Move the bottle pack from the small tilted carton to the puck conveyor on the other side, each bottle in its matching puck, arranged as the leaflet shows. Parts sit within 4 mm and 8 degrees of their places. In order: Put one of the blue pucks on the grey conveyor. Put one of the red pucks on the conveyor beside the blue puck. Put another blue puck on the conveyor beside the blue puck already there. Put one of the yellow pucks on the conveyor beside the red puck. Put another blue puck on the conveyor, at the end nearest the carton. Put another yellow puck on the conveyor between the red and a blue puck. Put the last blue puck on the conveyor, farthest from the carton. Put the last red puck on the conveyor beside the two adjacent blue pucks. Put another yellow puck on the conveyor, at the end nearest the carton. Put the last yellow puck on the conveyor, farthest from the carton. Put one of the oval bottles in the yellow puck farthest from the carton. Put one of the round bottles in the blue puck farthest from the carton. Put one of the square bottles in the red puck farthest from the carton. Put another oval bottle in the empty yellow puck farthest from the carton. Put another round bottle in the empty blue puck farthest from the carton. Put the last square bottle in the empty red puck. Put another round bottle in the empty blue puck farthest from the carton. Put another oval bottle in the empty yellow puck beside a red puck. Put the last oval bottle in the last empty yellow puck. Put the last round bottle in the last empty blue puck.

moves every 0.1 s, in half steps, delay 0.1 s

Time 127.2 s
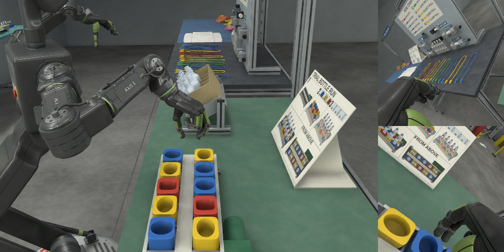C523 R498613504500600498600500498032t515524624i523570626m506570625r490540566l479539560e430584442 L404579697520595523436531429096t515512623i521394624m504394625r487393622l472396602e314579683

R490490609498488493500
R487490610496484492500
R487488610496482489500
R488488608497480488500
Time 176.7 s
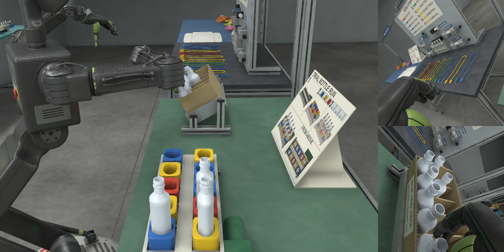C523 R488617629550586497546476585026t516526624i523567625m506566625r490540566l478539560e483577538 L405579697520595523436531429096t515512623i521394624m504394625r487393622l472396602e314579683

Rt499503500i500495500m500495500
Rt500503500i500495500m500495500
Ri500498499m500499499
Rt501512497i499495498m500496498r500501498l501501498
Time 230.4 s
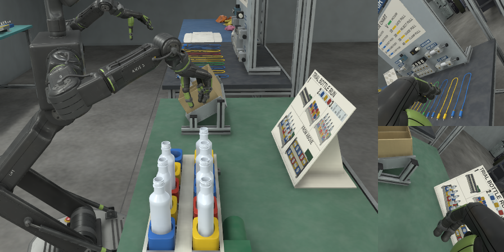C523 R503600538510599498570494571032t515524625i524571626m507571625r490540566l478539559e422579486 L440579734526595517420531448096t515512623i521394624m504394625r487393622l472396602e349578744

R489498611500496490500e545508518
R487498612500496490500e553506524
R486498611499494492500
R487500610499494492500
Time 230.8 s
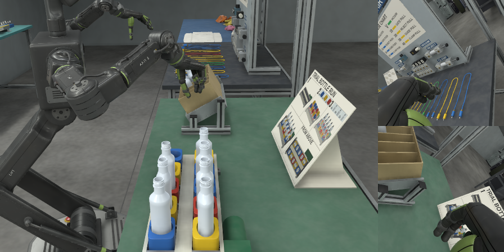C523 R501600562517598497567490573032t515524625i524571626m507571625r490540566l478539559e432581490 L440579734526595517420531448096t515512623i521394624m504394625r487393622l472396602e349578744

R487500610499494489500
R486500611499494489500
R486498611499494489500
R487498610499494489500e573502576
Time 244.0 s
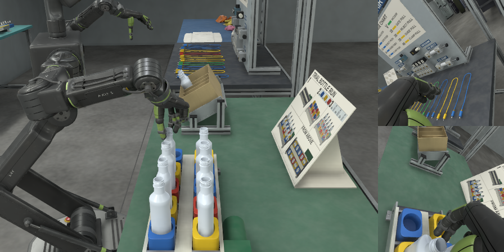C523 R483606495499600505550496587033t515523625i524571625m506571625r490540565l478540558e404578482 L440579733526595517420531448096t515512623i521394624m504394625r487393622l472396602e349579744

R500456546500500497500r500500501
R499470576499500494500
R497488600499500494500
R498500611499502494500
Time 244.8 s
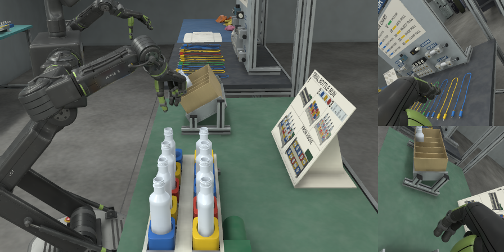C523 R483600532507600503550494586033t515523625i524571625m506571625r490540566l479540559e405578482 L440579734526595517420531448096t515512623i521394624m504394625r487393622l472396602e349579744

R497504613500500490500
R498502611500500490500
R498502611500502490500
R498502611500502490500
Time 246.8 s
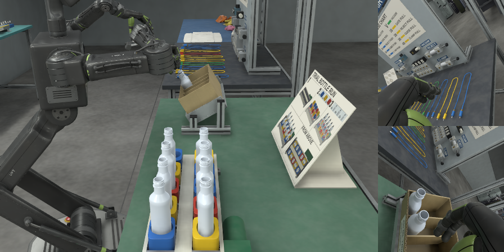C523 R483604654543590497548480585033t515523625i524571625m506571625r490540566l479540559e474571558 L441579734525595517420531448096t515512623i521394624m504394625r487393622l472396602e349579744

R497502607502500491500
R502506601501500493500
R505512591499500494500
R508518560501500496500e481508559
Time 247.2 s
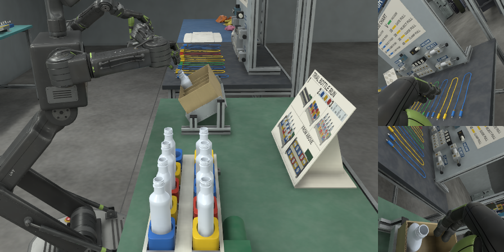C523 R483605677548588496547478585033t515523625i524571625m506571625r490540566l479540559e471571582 L441579734526595517420531448096t515512623i521394624m504394625r487393622l472396602e349579744

R511518532e489504530
R510510510e496504512
hold
hold
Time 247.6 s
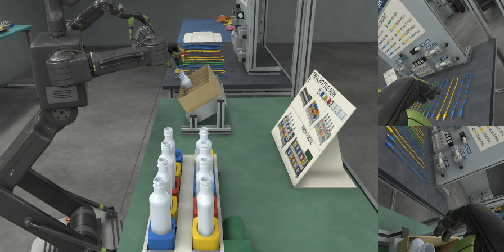C523 R485608685549587496547477585033t515523625i524571625m506571625r490540566l479540559e468573590 L441579734525595517420531448096t515512623i521394624m504394625r487393622l472396602e350579744

hold
hold
hold
R497498495
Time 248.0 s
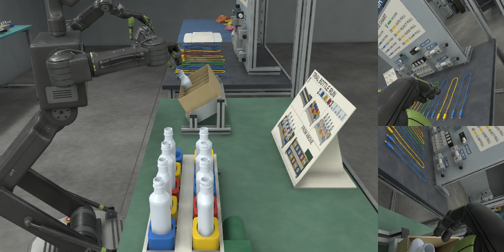C523 R485608685549587497547477585033t515523625i524571625m506571625r490540566l479540559e468573590 L441579734526595517420531448096t515512623i521394624m504394625r487393622l472396602e349579744

R496498492
hold
hold
hold
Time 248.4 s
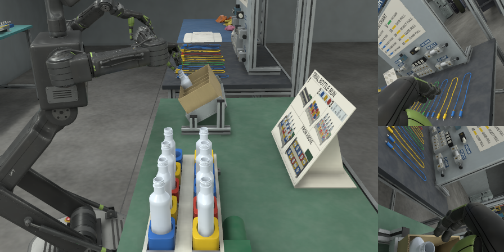C523 R484608684549587497547477585033t515523625i524571625m506571625r490540566l479540559e469573590 L441579734526595517420531448096t515512623i521394624m504394625r487393622l472396602e349579744

R504504501
R510512503501500498500
R516526502
R521536499
R520534498
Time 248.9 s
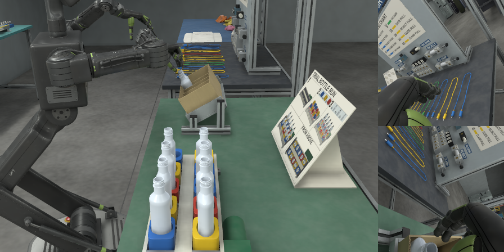C523 R487611685550587497547476585033t515523625i524571625m506571625r490540566l479540559e469575590 L441579734526595517420531448096t515512623i521394624m504394625r487393622l472396602e349579744

R512522497
R505510497
hold
hold
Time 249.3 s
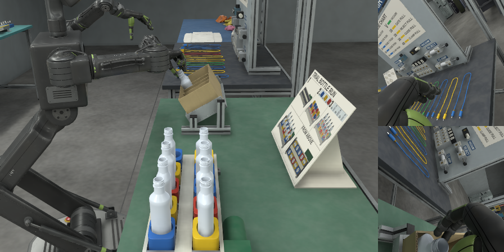C523 R490617685550587497547476585033t515523625i524571625m506571625r490540566l479540559e469579589 L441579734525595517420531448096t515512623i521394624m504394625r487393622l472396602e349579744

hold
Rt500506500i500495500m500495500
hold
Rt500506500i500495500m500495500
Rt500505500i500495500m500495500
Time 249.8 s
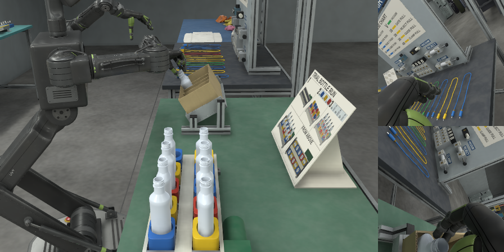C523 R490617685550587497547476585024t515528625i524566625m506566625r490540566l479540559e469579589 L441579734526595517420531448096t515512623i521394624m504394625r487393622l472396602e349579744

Rt500505500i500495500m500495500
Rt500500499i500499500m500495500
Rt501505498i500498499m500498499
Rt501515496i499494498m500495498r500500498l500500499
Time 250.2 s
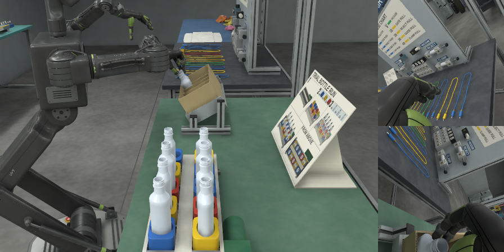C523 R490617685550587497547476585019t515529625i524564626m506562626r490540566l479540559e469579589 L441579734526595517420531448096t515512623i521394624m504394625r487393622l472396602e349579744

Rt502519495i499492498m500494497r500500497l500500497
hold
R494490498t501516495i498491497m500493497r500500497l501500498
R488476498t501515495r500500497l501501498
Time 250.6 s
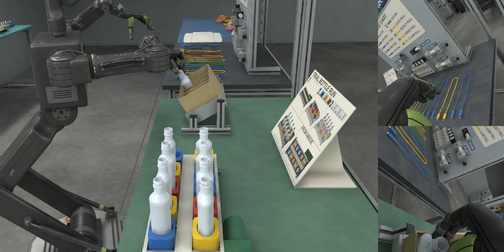C523 R490617685550587497547476585016t515532624i524564626m506563625r490540563l479540557e469579589 L441579734526595517420531448096t515512623i521394624m504394625r487393622l472396602e349579744

R474454500l501501498
R459430500r500500497l500500498e492456514
R447412499l500500498e486428514
R444404499e479410514
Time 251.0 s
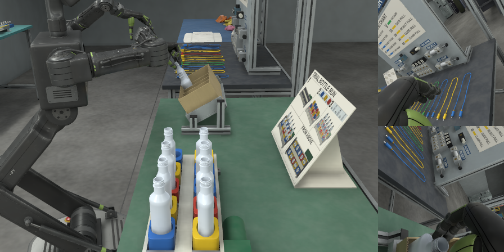C523 R484606685550587497547476585016t515532624i523563625m506562625r490540560l479540554e468573591 L441579734526595517420531448096t515512623i521394624m504394625r487393622l472396602e349578744

R444404496r500501497l500501498e470398512
R447402493499500502500e459384503
R452404477499500504500e459390488
R457408458499500507500t502518494i499490497m500492496r500501499l500501499e475426470
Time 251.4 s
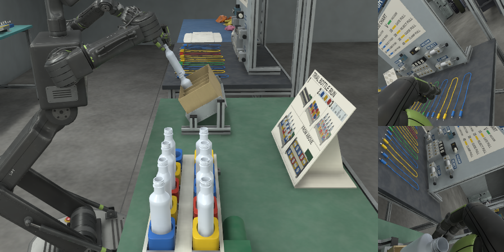C523 R472585685549587497547476585016t515532624i523563625m506562625r490541557l479541552e462551592 L441579734526595517420531448096t515512623i521394624m504394625r487393622l472396602e349578744

R469422432501500508500t502516495e499462450
R490442410501500508500t502519494i499489497m500491496r499502499
R507462395499500507500t502521492i498488496
R516482390498500509500t502522492m499490496
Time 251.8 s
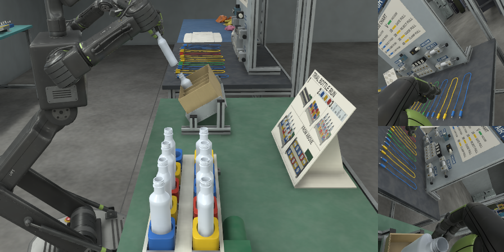C523 R466570669544590498548478585016t515532624i524563625m507562625r490543556l478542551e461540580 L441579734526595517420531448096t515512623i521394624m504394625r487393622l472396602e350578744

R523496388500502510500
R527506389500502510500e516524393
R531512390498500512500e510530391
R532514392498500512500e503538393
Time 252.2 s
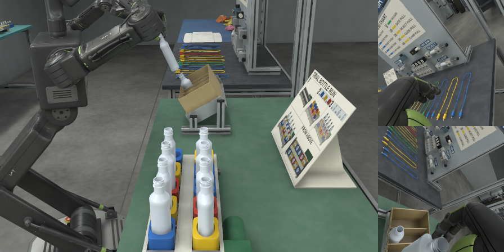C523 R471570645539592498549481585015t515532624i524563625m506562625r490543556l478542551e465543557 L441579734526595517420531448096t515512623i521394624m504394625r487393622l472396602e349579744

R532516392500500510500e495542394
R532516392500500510500t502518494i498490497m500492497e485544394
R533514394500500510500t502516495i498491497m500493497e475544396
R533516394498500512500t502515495
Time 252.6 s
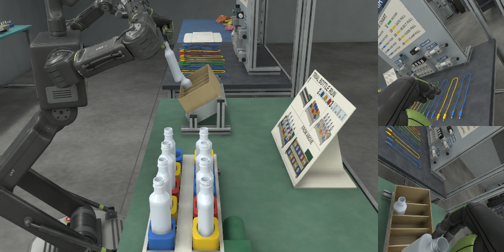C523 R478573622531595499550485585015t515532624i524563625m506562625r490543556l478542551e464552533 L441579734526595517420531448096t515512623i521394624m504394625r487393622l472396602e349578744

R532516392498500512500
R532514392501502511500
R532514392501502511500
R533516394498500512500
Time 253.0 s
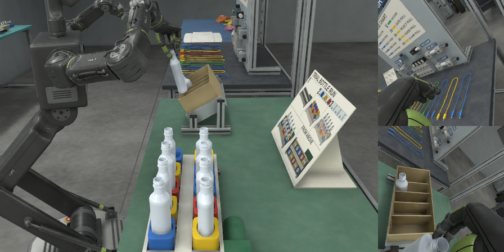C523 R484577599523597499552488585016t515532624i524563625m506562625r490543556l478542551e456562512 L441579734526595517420531448096t515512623i521394624m504394625r487393622l472396602e349579744

R533516394498500512500
R533516394500500510500e441522446
R533516394500500510500t501516495
R533514394500500510500
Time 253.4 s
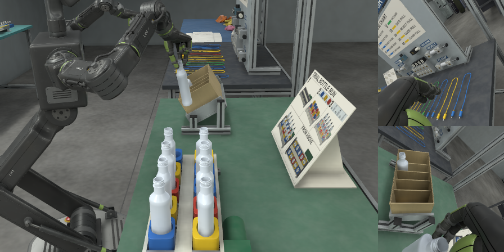C523 R491581576515599499552493585016t515532624i524563625m506562625r490543556l478542551e443570498 L441579734526595517420531448096t515512623i521394624m504394625r487393622l472396602e349579744

R533516394500500510500t502519494i499489497m500492497
R532516395498500509500t502521493i498488496m500491496
R532516395498500509500t502522492
R532516395499500507500
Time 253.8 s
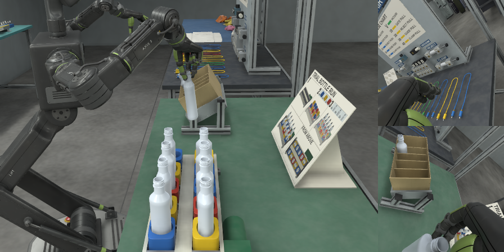C523 R498585553508600499552496585015t515532624i524563625m506562625r490543556l478542551e434574492 L441579734526595517420531448096t515512623i521394624m504394625r487393622l472396602e349579744

R532516395499502507500
R532516395499502507500
R531520400499500507500
R529524408499500507500
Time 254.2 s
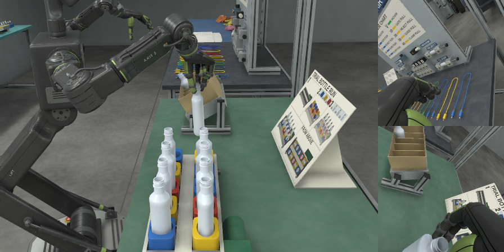C523 R504589530502600500553499585015t515532624i524563625m506562625r490543556l478542551e431576490 L441579734526595517420531448096t515512623i521394624m504394625r487393622l472396602e349579744

R523528429
R512530459499500502500
R504524482t502518494i499489496m500492496
R501510496t501514495i499491497m500494497
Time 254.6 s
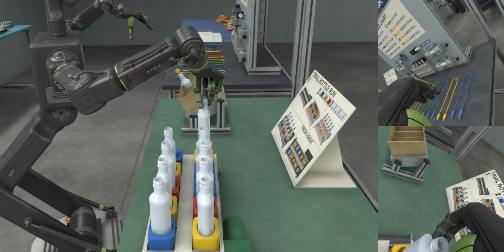C523 R508596516499600500553500585015t515532624i524563625m506562625r490543556l478542551e432577490 L441579734526595517420531448096t515512623i521394624m504394625r487393622l472396602e349579744

hold
Rm500494498
Rt502515496
hold
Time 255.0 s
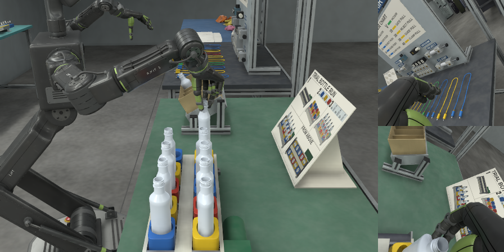C523 R508596516500600500553500585016t514532624i524563625m506562625r490543556l478542551e431577490 L441579734526595517420531448096t515512623i521394624m504394625r487393622l472396602e349579744

hold
R499498504
R501498506
hold
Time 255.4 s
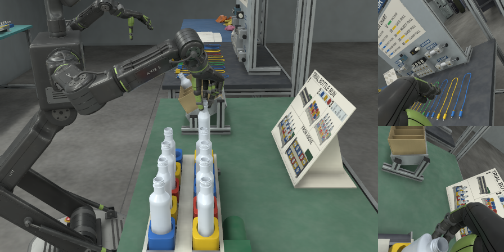C523 R508596517500600500553500585016t515532624i524563625m506562625r490543556l478542551e431577490 L441579734526595517420531448096t515512623i521394624m504394625r487393622l472396602e349579744

hold
hold
R497512500502498501500
R497524500503498502500
R497530500
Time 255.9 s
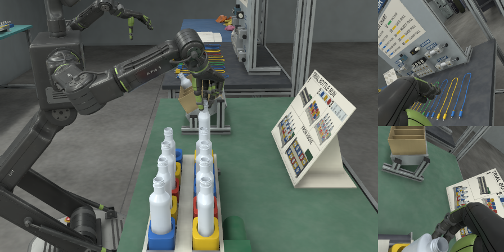C523 R508597517499600500552500585016t515532624i524563625m506562625r490543556l478542551e431577490 L441579734526595517420531448096t515512623i521394624m504394625r487393622l472396602e349579744

R500530500
R500532500
R499532502
R499528502
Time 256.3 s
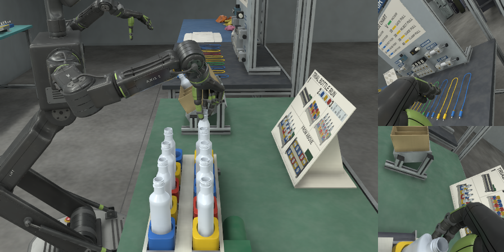C523 R508604517498600501552500585016t515532624i524563625m506562625r490543556l478542551e429579489 L441579734526595517420531448096t515512623i521394624m504394625r487393622l472396602e349579744

R497520500
R498510499
hold
Rt503518494i498490497m500493497
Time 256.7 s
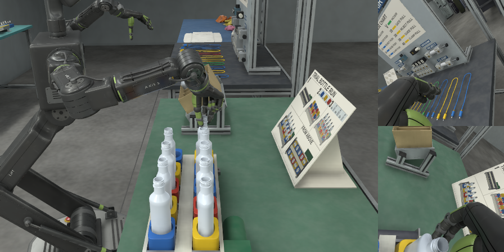C523 R508609517499600501552500585016t515532624i524563625m506562625r490543556l478542551e428579488 L441579734526595517420531448096t515512623i521394624m504394625r487393622l472396602e349579744

Rt503520493i498489496m500492496
Rt502516495i498491497m500493497
Rt501505498i499497499m500498499
Rt500499500i500501500m500501500
Rt500497500i500503500m500504500
Rt500495500i500505500m500505500
Rt500492500i500507500m500508501r500498504l501498503
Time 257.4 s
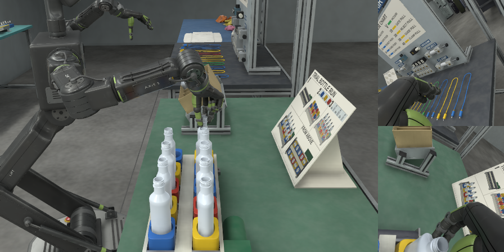C523 R508609517498600501552500585021t515529624i524565625m506564624r490543556l478542551e428579488 L441579734526595517420531448096t515512623i521394624m504394625r487393622l472396602e349579744

Rt500495500i500505500m500505501r500499504l500499503
Ri500502500r500498507l501498505
R499496502l500499503
R500484503r500500503
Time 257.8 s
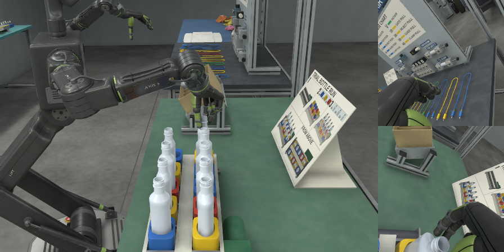C523 R508609517498600501552500585032t515523624i524571625m506570625r490541562l479540555e428579488 L441579734526595517420531448096t515512623i521394624m504394625r487393622l472396602e349579744

R500468503r500500502l500500502e508490503
R498458516r500500502e506486502 Le496496499
R494456533500500497500
R487470564499500494500r500500501l501500502
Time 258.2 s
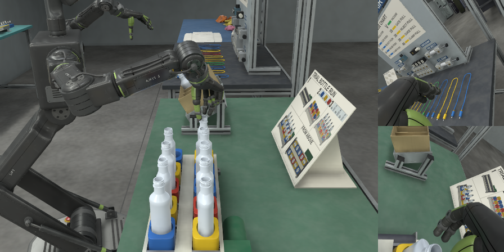C523 R508603519499600501552499585032t515523624i524570625m506570625r490540565l478540558e429578489 L441579734526595517420531448096t515512623i521394624m504394625r487393622l472396602e349578744

R482486590501500493500r500500501
R480496602501500493500
R479500603499500492500
R479502603500500490500
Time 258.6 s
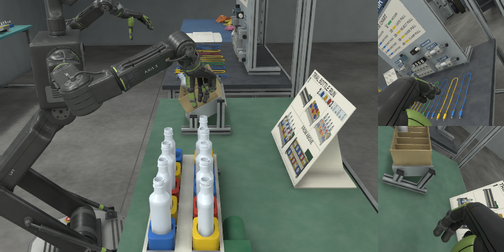C523 R505600538504600500552498585032t515523624i524570625m506570625r490540566l479540559e429577489 L440579734526595517420531448096t515512623i521394624m504394625r487393622l472396602e349578744

R481502605502500488500
R481502605502500488500
R479502603500500490500e530494516 Le500502500
R478500605499500489500e537490521
